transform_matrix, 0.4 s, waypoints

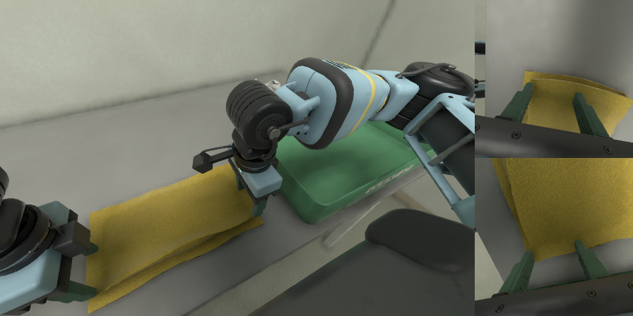R 401 -148 44, 1 0 -100, 100 0 1, 62. L 396 157 44, 0 0 -100, 100 2 0, 60. Base. Head -26 46. Camera 224 -35 382, 63 -30 -72, -43 -90 0
right matrix: -0.004 1.000 0.007 0.401 1.000 0.004 0.005 -0.148 0.005 0.007 -1.000 0.044; gripper: 0.062
left matrix: -0.016 1.000 0.003 0.396 1.000 0.016 0.004 0.157 0.004 0.003 -1.000 0.044; gripper: 0.060
base: 0.000 0.000 0.000
head: -0.448 0.800

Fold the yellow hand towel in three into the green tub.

right matrix: -0.004 1.000 0.008 0.410 1.000 0.004 0.005 -0.147 0.005 0.008 -1.000 0.030; gripper: 0.063
left matrix: -0.016 1.000 0.003 0.405 1.000 0.016 0.003 0.154 0.003 0.003 -1.000 0.030; gripper: 0.064
